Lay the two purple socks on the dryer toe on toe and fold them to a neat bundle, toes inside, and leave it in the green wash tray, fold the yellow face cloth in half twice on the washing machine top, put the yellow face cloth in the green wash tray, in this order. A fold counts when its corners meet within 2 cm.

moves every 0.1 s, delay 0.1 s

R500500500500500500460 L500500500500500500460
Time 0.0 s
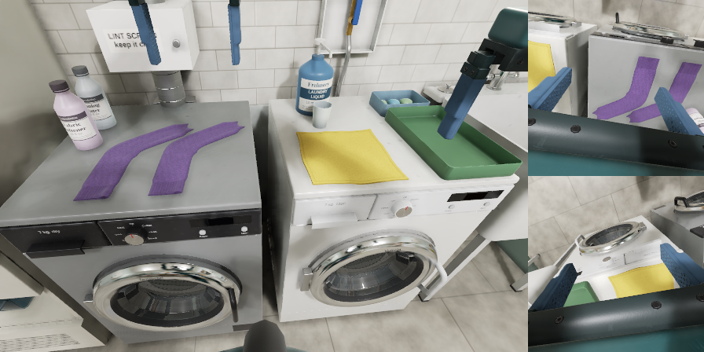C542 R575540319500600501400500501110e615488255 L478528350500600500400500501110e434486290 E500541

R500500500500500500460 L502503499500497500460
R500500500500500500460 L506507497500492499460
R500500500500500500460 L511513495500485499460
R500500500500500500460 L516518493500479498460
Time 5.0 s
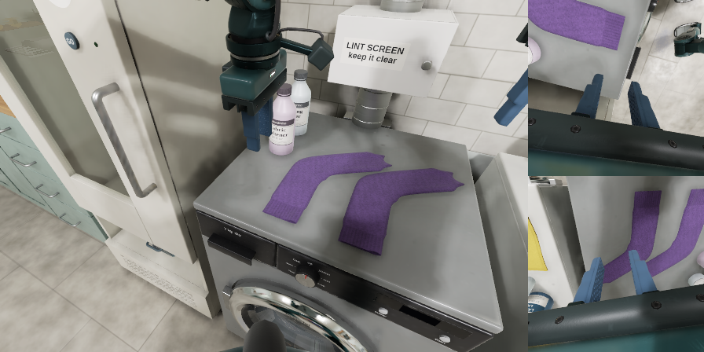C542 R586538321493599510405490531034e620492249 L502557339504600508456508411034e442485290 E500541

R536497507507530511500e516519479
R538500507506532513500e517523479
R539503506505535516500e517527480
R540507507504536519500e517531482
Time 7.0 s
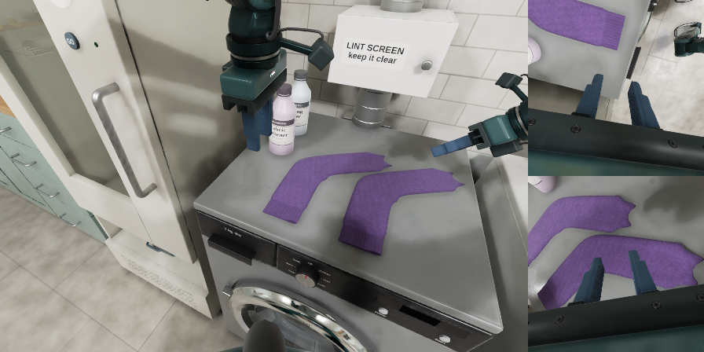C542 R600579365454576547584521549034e631550265 L502557339504600508456508411034e442485290 E500541

R474507521492510497500e486489527
R477503520493510495500e485486526
R481500517495510495500e486486523
R485498516497509494500e487485519
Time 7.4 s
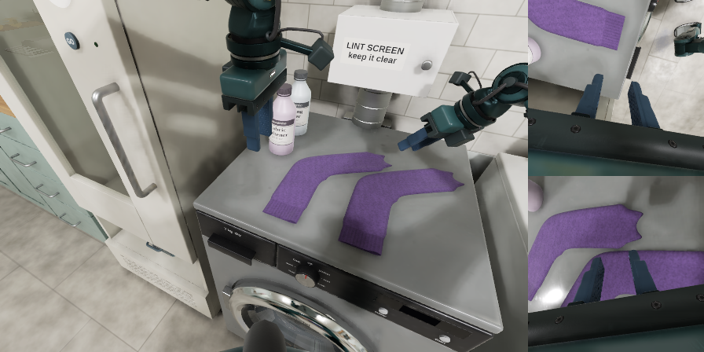C542 R587583375466584542592522531034e624545278 L502557339504600508456508411034e442485290 E500541

R488496515498509494500e487484518
R491494513499508494500e489485515
R493493511500507495500e489486512
R495494509500507495500e491486509
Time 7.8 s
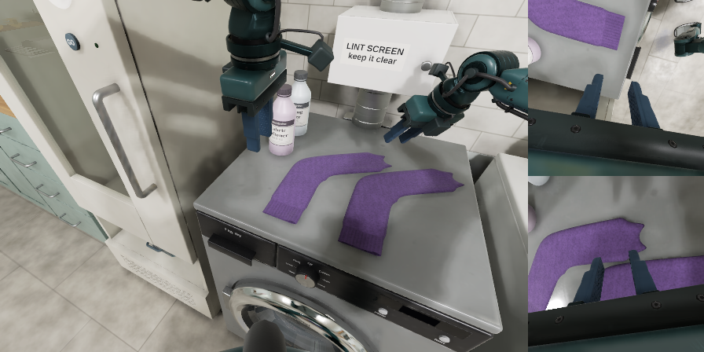C542 R582581381477587543597516519034e618539285 L502557339504600508456508411034e442485290 E500541

R497494508500506496500e492487507
R498494507501504497500
R499496504501503498500
R499498502
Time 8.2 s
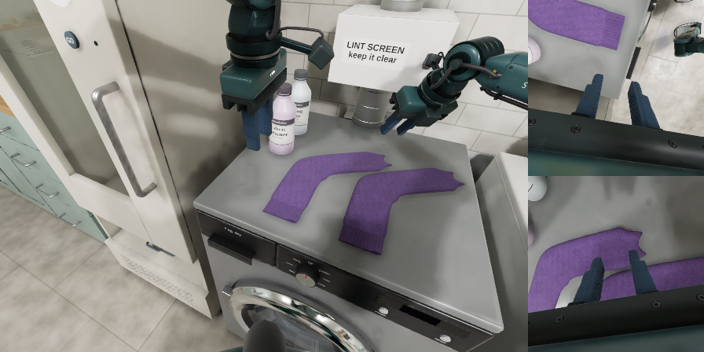C542 R581578385487588546599510510034e615533289 L502556339504600508456508411034e442485290 E500541

R500499501500500499500
hold
hold
R500501500 L501512500
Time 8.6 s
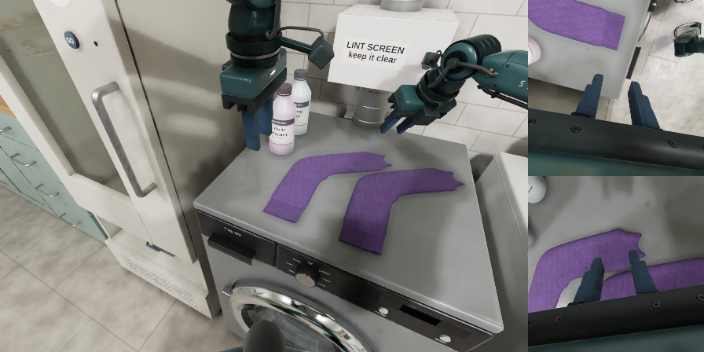C542 R580577385488588546599508510034e614533289 L502556339504600508456508411034e442485290 E500541

R500503500 L503526501
R501507502 L507541503
R502512503 L510551504e508523521
R503519504 L513556504e511528523
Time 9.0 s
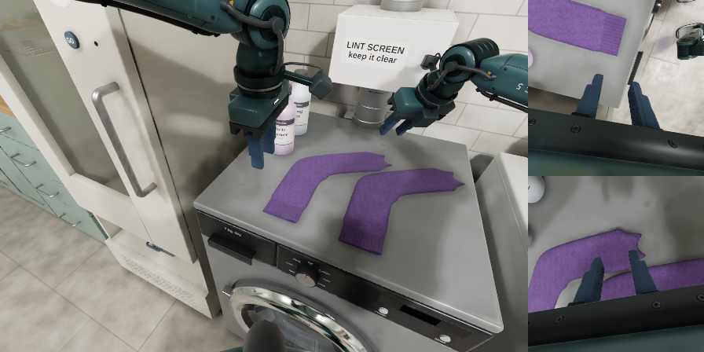C542 R581579385488588546599509510034e614533290 L504566340504600508456508411034e444488293 E500541

R503523506 L515554504e517528519
R505526509 L516546504e517527515
R505527511 L515535504e512527514
R505524510 L511524504e508521510
